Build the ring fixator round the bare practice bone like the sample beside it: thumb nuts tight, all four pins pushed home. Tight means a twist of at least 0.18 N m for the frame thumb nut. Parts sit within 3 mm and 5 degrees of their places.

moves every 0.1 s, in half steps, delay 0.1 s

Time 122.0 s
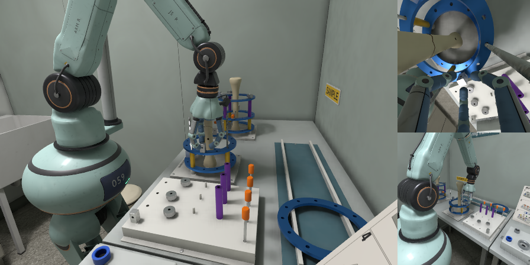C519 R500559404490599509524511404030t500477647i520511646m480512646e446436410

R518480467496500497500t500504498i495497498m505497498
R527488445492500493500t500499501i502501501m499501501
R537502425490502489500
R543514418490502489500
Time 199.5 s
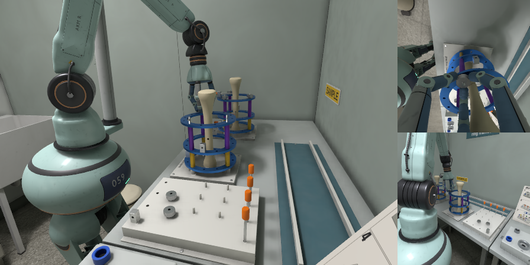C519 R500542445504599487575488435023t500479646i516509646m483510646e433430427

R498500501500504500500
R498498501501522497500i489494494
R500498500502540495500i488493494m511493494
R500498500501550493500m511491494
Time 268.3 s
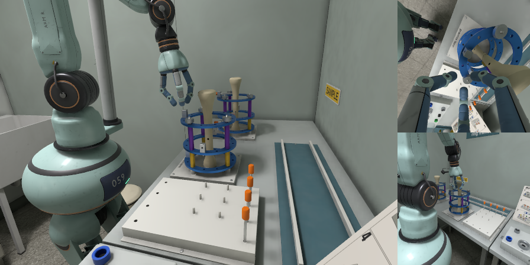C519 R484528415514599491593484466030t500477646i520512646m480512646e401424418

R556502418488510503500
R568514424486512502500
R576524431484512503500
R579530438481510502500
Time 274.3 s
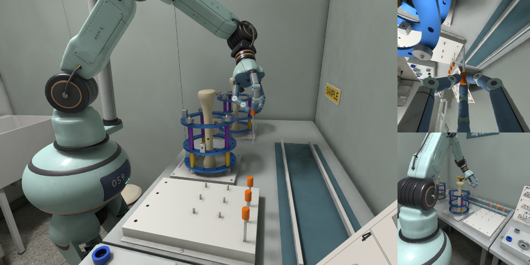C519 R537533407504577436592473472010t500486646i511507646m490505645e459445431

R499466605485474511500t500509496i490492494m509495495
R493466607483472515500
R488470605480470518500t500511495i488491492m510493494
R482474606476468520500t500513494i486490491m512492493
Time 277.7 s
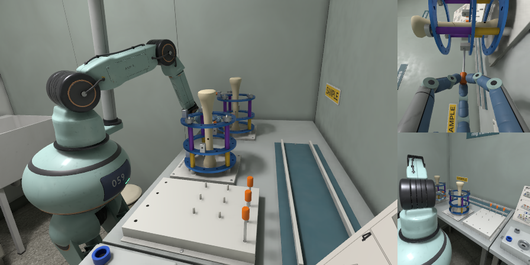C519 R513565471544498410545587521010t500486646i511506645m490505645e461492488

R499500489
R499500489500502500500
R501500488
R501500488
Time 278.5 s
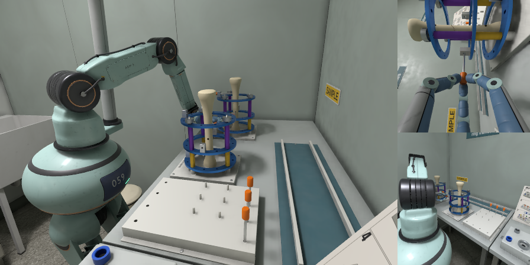C519 R513565466542498409546587520010t500486646i511506645m490505645e463491486

R504500489500508500500
R502500490500508500500
R502500490500506500500
R504500489500506500500
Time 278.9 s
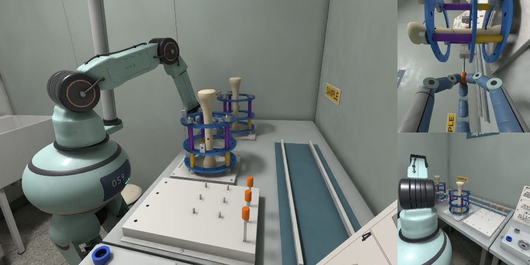C519 R513565463537498407547587517010t500486646i511506645m490505645e464491485

R503500488500506500500
R503500488500508500500
R504500489500508500500
R502500490500506500500
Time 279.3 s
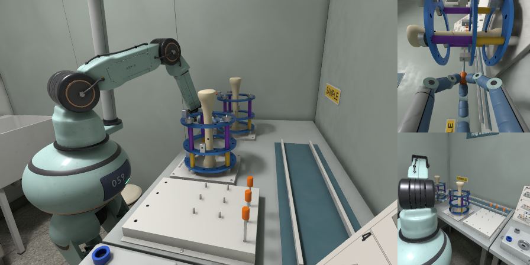C519 R514565461532498405548587515010t500486646i511506645m490505645e466492483

R499500489498504501500
R499500489498504501500
R499500489500504500500
R499500489
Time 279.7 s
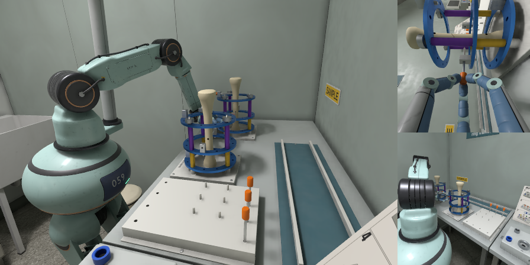C519 R514565458529498404548587513010t500486646i511506645m490505645e467493482

R498500487500504500500
R497500488
R498500490500502500500
R499500489500504500500
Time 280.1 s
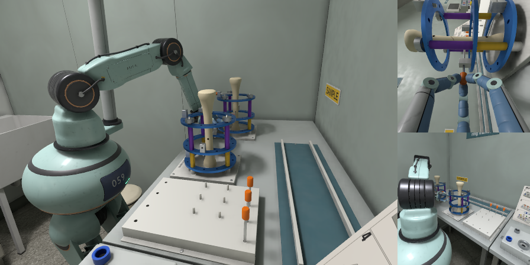C519 R513565456527498404548587512010t500486646i511506645m490505645e468492481

R499500489t500512494i491490493m508494495
R499500489500504500500
R499500489
R497500488
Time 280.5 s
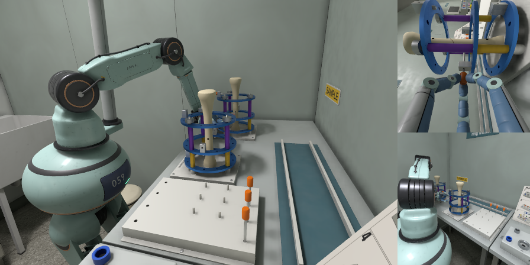C519 R513565453525498403548587510010t500486646i512506645m490505645e469492480

R495500489
R496500491
R499500494
hold
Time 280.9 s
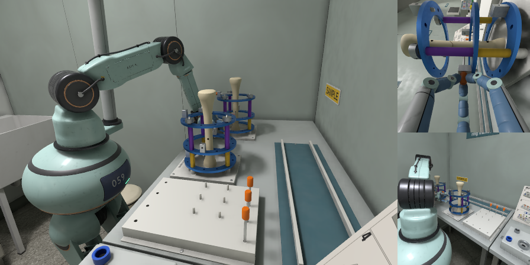C519 R513565451525498403548587510010t500486646i512506645m490505645e469491479

hold
Rt500510495i492492495m506495497
Rt500504498i496497498m503498499
Rt500499500i501500500m499500500
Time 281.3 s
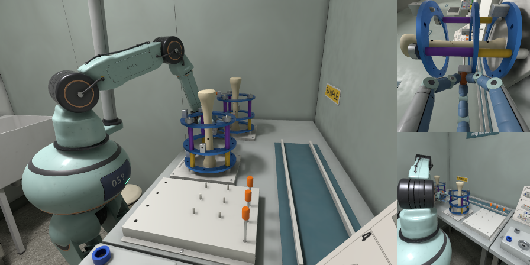C519 R513565451525498403548587510010t500486646i512506646m489505645e469491479

Rt500497500i502501500m498501500
Rt500496500i504502500m496502500
hold
hold
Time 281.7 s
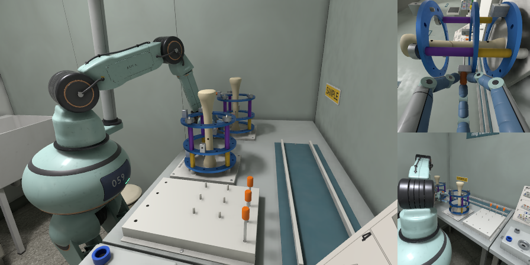C519 R513565451525498403548587510018t500482646i515508646m486507646e469491479

Rt500499500i502501500m497502500
Rt500499500i502501500m497502500
R501500511
R500500524t500497501i504502501m497502501
R501496544505498502500m497502501
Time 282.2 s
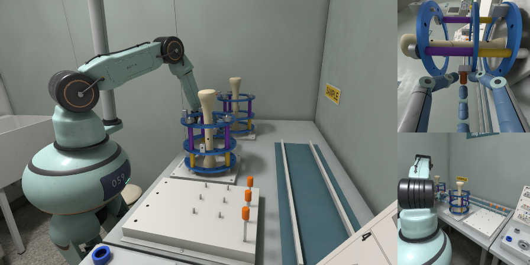C519 R513565453525498403548587511023t500480646i517509646m483509646e469492480

R501490557512498503500i502502501m498502501
R502474550519498502500t500498500i501501500
R503456530521496503500t500499500
R505436497526496503500
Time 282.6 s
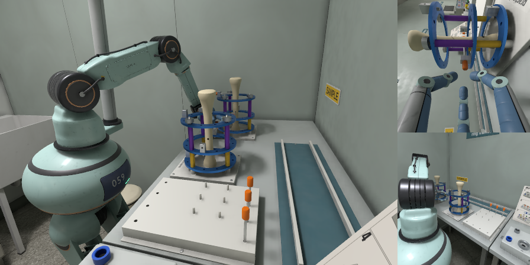C519 R513561463526509404547586520029t500477647i519511647m481511647e464484482

R510416471532496503500
R513410447537498503500
R514416436538498500500
R519422427536500496500
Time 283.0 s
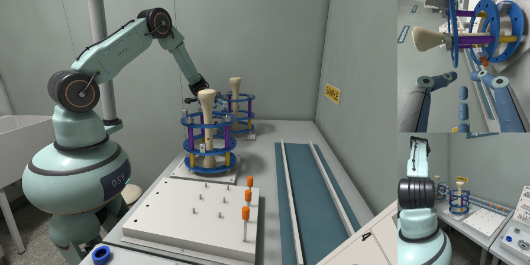C519 R515546458528529409544581539029t500477647i520511646m481511647e459464471

R520430424533502495500
R523436418532504494500
R527442412533506491500
R529452407532510489500
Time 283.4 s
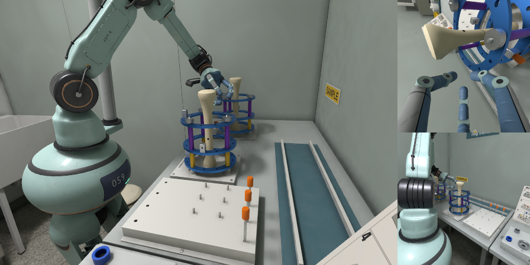C519 R520530439529553420548564560029t500477647i520511646m481511647e448440445

R531462406532512487500
R532474403531514485500
R533486401528516485500
R530500400527518483500
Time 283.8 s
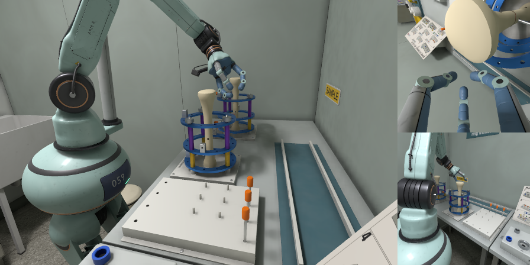C519 R527523418528568432559543568029t500477647i520511646m481511647e442434430

R528514400527522483500
R523528403525524482500
R519540405524526480500
R510550409523530478500
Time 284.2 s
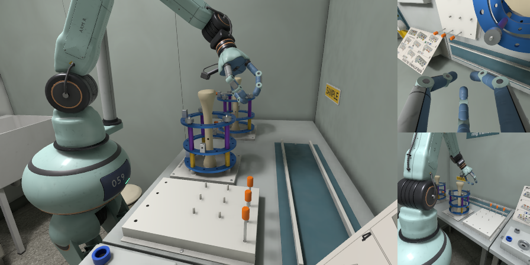C519 R533527397527577442575521563029t500477647i520511646m481511647e443434421

R503558412523534478500
R495564418521536479500
R486568425520536477500
R477570427519540475500
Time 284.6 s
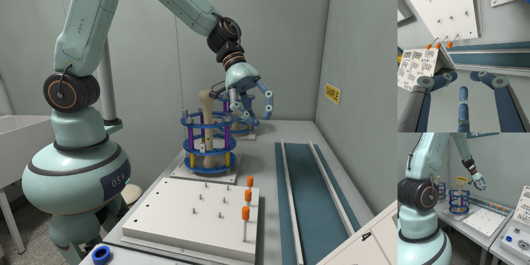C519 R533541378526582449590498543029t500477647i520511646m481511647e449437414

R471568430517542474500
R470558441514538478500
R471550452511532481500
R478536468508524485500
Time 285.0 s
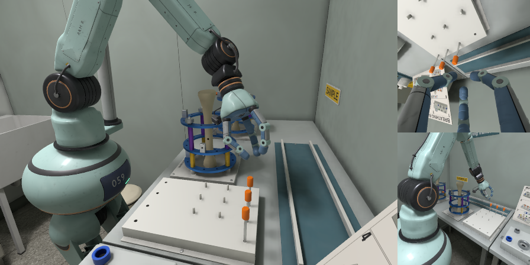C519 R528553365526584451596480517029t500477647i520511646m481511647e452440408

R486522480506516490500
R491510491503508496500
hold
R500500500
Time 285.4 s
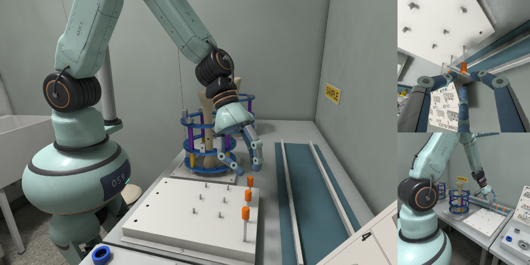C519 R524559360526584452596472503029t500477647i520511646m481511647e453441405

hold
hold
R503512496503500501500
R506526493507500501500
R505530496
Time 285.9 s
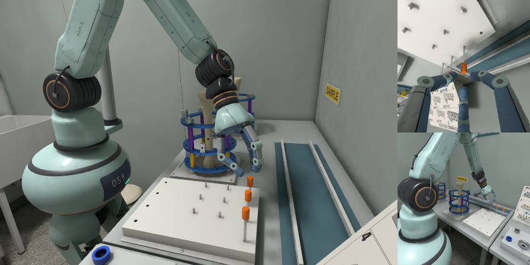C519 R525561360526585453596473503029t500477647i520511646m481511647e455443404

R502526499
R498516501
R498504501
hold
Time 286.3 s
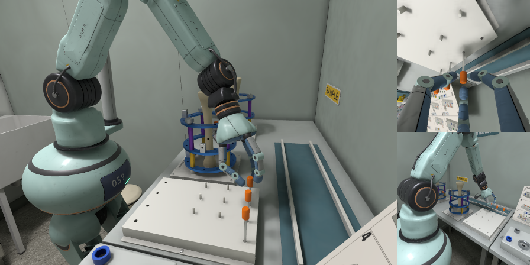C519 R525565359525585455596473502029t500477647i520511646m481511647e457444403

Rt500506500i495497500m505497500
Ri496498500m504498500
Rt500505498i494497498m507496497
Rt500504500i497498500m504498500
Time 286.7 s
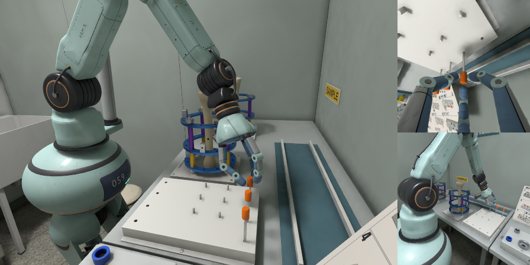C519 R525565360525585455596473502020t500482647i516509646m484509647e457444403

Rt500504500i497498500m504498500
Rt500503501i498499501
Rt500504500i497498500m503498500
Rt500500501i496498500m501500500
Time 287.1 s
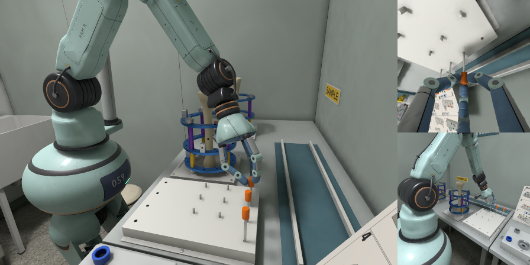C519 R525565360525585455596473502013t500486647i513508647m488507647e457444403

Rt500505497i493496496m507496496
Rt500511494i487492492m514492491
Rt500515491i483490488m519489487
Rm518490489
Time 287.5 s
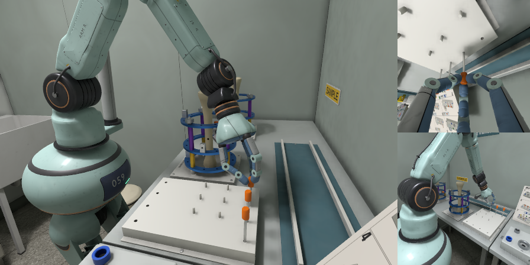C519 R525565360525585455596473502009t500488646i511506646m489506645e457444403

Rt500513493m517490489
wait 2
R502486499
R501470497
R497460499
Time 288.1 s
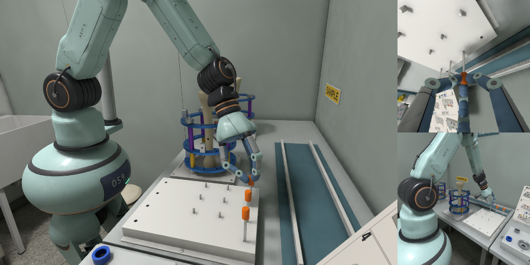C519 R525563359525585455596473502009t500488646i511506645m490506645e456444403

R496460500
R492468502
R490478502
R495488503
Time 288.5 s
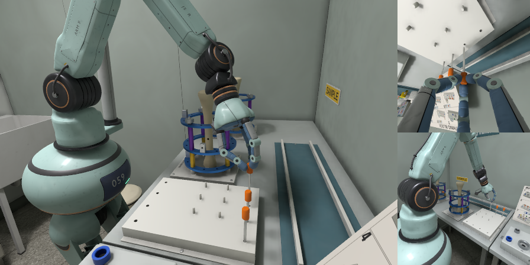C519 R524555360526585455596472502008t500488646i511506645m490506645e450439405

hold
R500500500
hold
hold
R498494501506502495500
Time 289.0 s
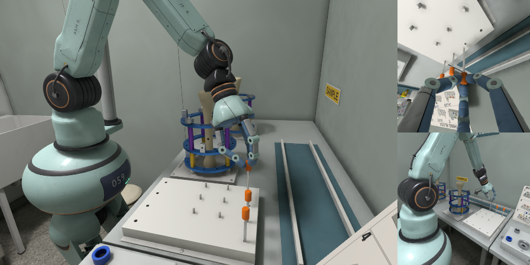C519 R523555360525585455596473502008t500488646i511506645m489506645e449439405

R495488503515504489500
R488482503524504484500
R485478505529504482500
R485476505527504483500
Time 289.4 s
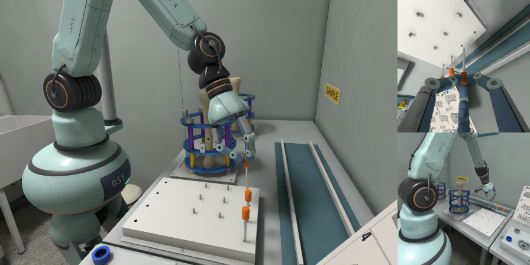C519 R522552361532588466593464496008t500488646i511506645m490506645e445437404

R486480504524504484500
R487486506523504487500
R487488506522502490500
R485488505522502490500
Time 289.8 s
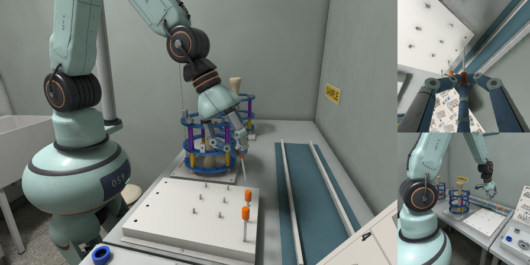C519 R519547362542589482588456485008t500488646i511506645m490506645e436433403

R479488508525504488500
R472492511533504486500
R465494514542502482500
R457502516551500481500
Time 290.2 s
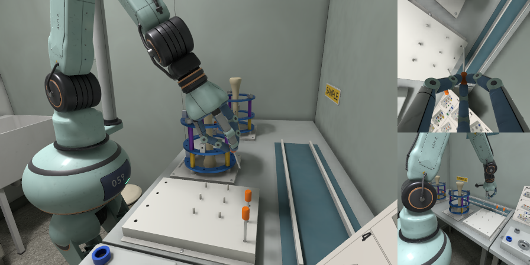C519 R512546365550586502583452471008t500488646i511506645m490506645e431431401

R450514517557500480500
R449530518558496482500
R449542518559492483500
R452552516559490485500
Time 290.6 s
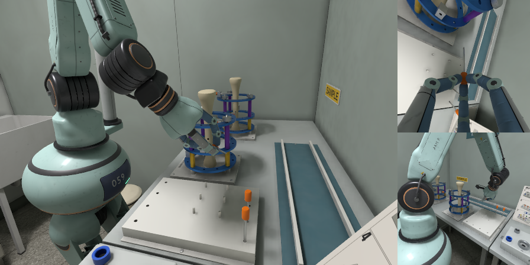C519 R501551370560570538578458454008t500488646i511506645m490506645e434437387

R454556515557486484500
R459558515548484484500
R467552514538484487500
R477540513526488490500
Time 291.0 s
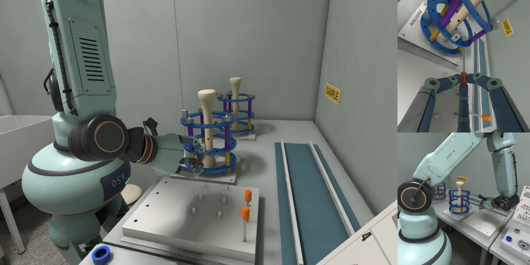C519 R493562374561544566579467449008t500488646i511506645m490506645e440455363

R486526509515492495500
hold
R498504501
hold
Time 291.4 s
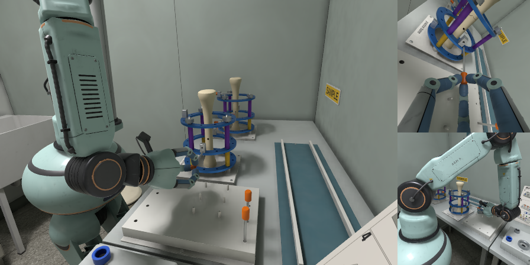C519 R491566375559538571580469449008t500488646i511506645m489506645e442460358

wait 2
R499498503
R496496506500502500500
R495496509
R496498511
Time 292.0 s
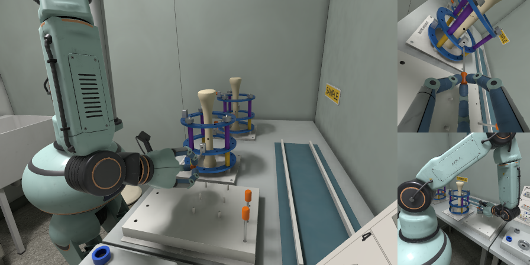C519 R490565375560538570580469449008t500488646i511506645m489506645e441460359

R498498510
R500498509500502500500
R501498511
R502500513
